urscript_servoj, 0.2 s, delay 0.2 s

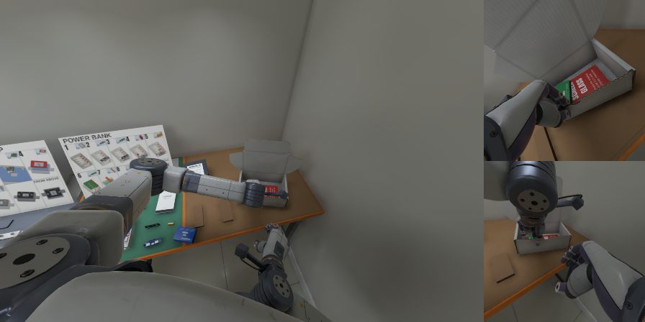R joints 4 20 -72 128 -41 -88 101, 339 19 101, 34 39 -86, 89 -42 17, 40, tips 15 20 124, 21 74 125, 4 74 125, -12 75 122, -27 77 109. L joints 57 31 -92 107 20 -86 100, 503 92 58, 0 0 -100, -96 -28 0, 0, tips 15 -41 124, 24 -52 125, 7 -53 125, -10 -43 56, -22 -42 50. Torso joints 782. Base. Camera 126 25 692, 66 22 -72, 31 -95 0
servoj([0.0652, 0.3480, -1.2543, 2.2296, -0.7079, -1.5317, 1.7608]) # right
rq_move(150) # right
set_thumb([0.015, 0.020, 0.124]) # right
set_index([0.021, 0.074, 0.125]) # right
set_middle([0.004, 0.074, 0.125]) # right
set_ring([-0.012, 0.075, 0.122]) # right
set_little([-0.027, 0.077, 0.109]) # right
servoj([0.9915, 0.5391, -1.6025, 1.8669, 0.3460, -1.5052, 1.7462]) # left
rq_move(255) # left
set_thumb([0.015, -0.041, 0.124]) # left
set_index([0.024, -0.052, 0.125]) # left
set_middle([0.007, -0.053, 0.125]) # left
set_ring([-0.010, -0.043, 0.056]) # left
set_little([-0.022, -0.042, 0.050]) # left
set_torso([0.782])
set_base([0.000, 0.000, 0.0000])

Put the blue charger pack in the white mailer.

servoj([0.0651, 0.3484, -1.2541, 2.2307, -0.7077, -1.5320, 1.7605]) # right
servoj([1.0403, 0.6934, -1.6523, 1.9189, 0.3579, -1.2750, 1.5761]) # left
set_thumb([0.022, -0.084, 0.097]) # left
set_index([0.017, -0.029, 0.113]) # left
set_middle([0.004, -0.031, 0.111]) # left
set_ring([-0.011, -0.043, 0.055]) # left
set_little([-0.021, -0.041, 0.051]) # left
set_base([0.000, 0.000, 0.0002])
